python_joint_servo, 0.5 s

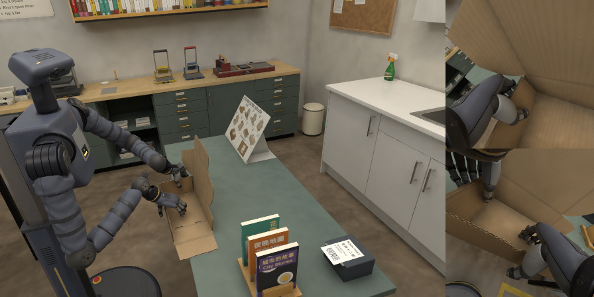R joints -1 14 -39 119 -9 -79 45, 398 -49 818, -2 12 -99, 100 0 -2, 76, tips 15 1 124, 21 91 126, 4 93 123, -12 86 122, -28 88 109. L joints 38 22 -71 105 5 -111 116, 477 104 845, 12 -5 -99, -62 -78 -3, 22, tips 16 -25 124, 21 -69 125, 4 -54 125, -13 -55 122, -27 -54 109. Torso joints 749. Base. Camera 390 -1094 1664, 22 86 -47, 96 -27 -6
right.servo_j([-0.013, 0.240, -0.682, 2.085, -0.155, -1.383, 0.777])
right.gripper.move(0.076)
right.move_thumb(0.015, 0.001, 0.124)
right.move_index(0.021, 0.091, 0.126)
right.move_middle(0.004, 0.093, 0.123)
right.move_ring(-0.012, 0.086, 0.122)
right.move_little(-0.028, 0.088, 0.109)
left.servo_j([0.671, 0.383, -1.234, 1.840, 0.092, -1.938, 2.027])
left.gripper.move(0.022)
left.move_thumb(0.016, -0.025, 0.124)
left.move_index(0.021, -0.069, 0.125)
left.move_middle(0.004, -0.054, 0.125)
left.move_ring(-0.013, -0.055, 0.122)
left.move_little(-0.027, -0.054, 0.109)
torso.move(0.749)
base.move(0.000, 0.000, 0.000)

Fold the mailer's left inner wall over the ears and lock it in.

right.servo_j([-0.009, 0.237, -0.675, 2.055, -0.127, -1.390, 0.774])
right.gripper.move(0.074)
right.move_thumb(0.015, 0.002, 0.124)
right.move_middle(0.004, 0.090, 0.125)
right.move_ring(-0.013, 0.086, 0.122)
left.servo_j([0.672, 0.383, -1.233, 1.835, 0.094, -1.935, 2.025])
left.gripper.move(0.000)
left.move_thumb(0.017, -0.042, 0.120)
left.move_index(0.021, -0.060, 0.123)
left.move_middle(0.004, -0.050, 0.123)
left.move_ring(-0.013, -0.057, 0.122)
left.move_little(-0.027, -0.058, 0.109)
